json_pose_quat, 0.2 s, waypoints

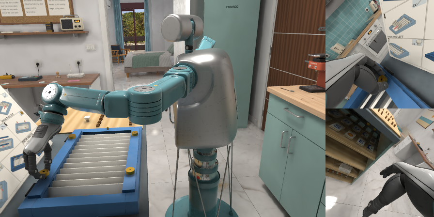R 261 -394 795, -8 0 -100, 100 0 -8, 96, tips 15 -12 123, 21 106 124, 4 106 125. L 401 646 957, 0 0 -100, 7 -100 0, 18, tips 15 -29 124, 22 -62 125, 4 -63 125. Base. Camera -103 1096 1340, 27 -90 -33, -96 -28 -2
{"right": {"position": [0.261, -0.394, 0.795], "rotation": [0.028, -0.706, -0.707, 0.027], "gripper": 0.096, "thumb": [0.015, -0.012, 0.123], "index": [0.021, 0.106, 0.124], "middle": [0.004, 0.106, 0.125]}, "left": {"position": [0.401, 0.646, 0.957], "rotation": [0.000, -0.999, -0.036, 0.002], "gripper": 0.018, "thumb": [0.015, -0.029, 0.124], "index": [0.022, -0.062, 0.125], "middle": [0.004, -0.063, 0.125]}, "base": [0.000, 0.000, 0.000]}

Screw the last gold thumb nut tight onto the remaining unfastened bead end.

{"left": {"position": [0.399, 0.645, 0.952], "rotation": [0.000, -1.000, -0.005, 0.002], "gripper": 0.003, "thumb": [0.016, -0.048, 0.118], "index": [0.020, -0.050, 0.121], "middle": [0.004, -0.056, 0.123]}}
